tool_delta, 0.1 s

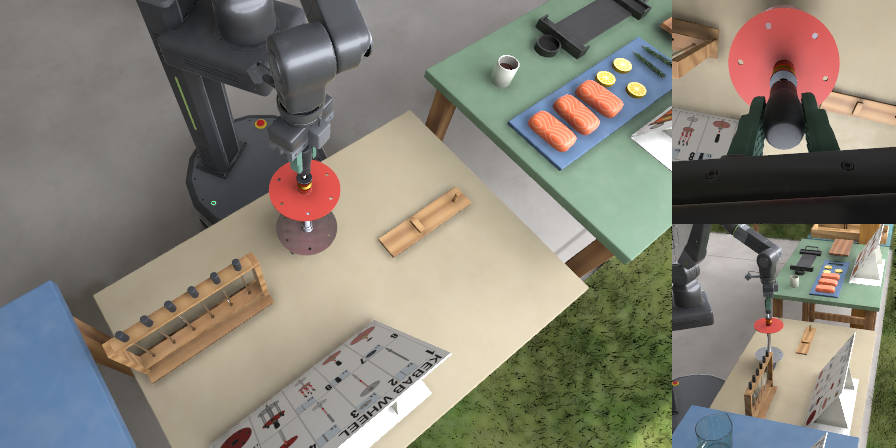R -35 654 455, 0 100 0, 58 0 82, 29. Base. Camera 1000, 3 89 45, 100 -3 0

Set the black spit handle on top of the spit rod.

R500500509500500500471 B500500500
